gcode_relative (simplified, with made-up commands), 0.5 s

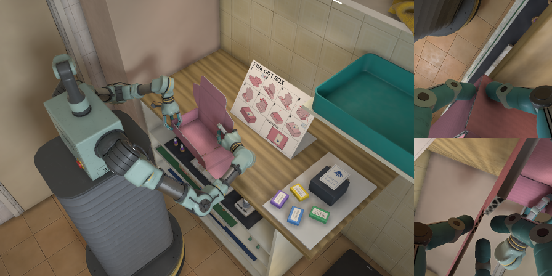R 555 -127 906, 25 95 -19, -95 28 15, 22, tips 0 -20 146, 16 9 146, -17 9 146. L 431 100 830, -9 -21 -97, 44 87 -23, 8, tips 0 12 142, 11 -11 143, -6 -7 141. Base. Camera -184 -1024 2191, 38 53 -76, 78 -63 -5

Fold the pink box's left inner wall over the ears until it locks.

T1 G91 G1 X-0.3 Y-2.4 Z-0.9 A-0.9 B-1.3 C4.3 S0.0
T1 M100 (thumb) 0.0 19.6 -9.6
T1 M100 (index) -21.7 -13.7 -14.7
T1 M100 (middle) 22.3 -13.6 -14.3
T2 G91 G1 X0.0 Y-0.3 Z0.0 A0.0 B0.0 C0.0 S0.2
T2 M100 (index) 0.0 0.1 0.9
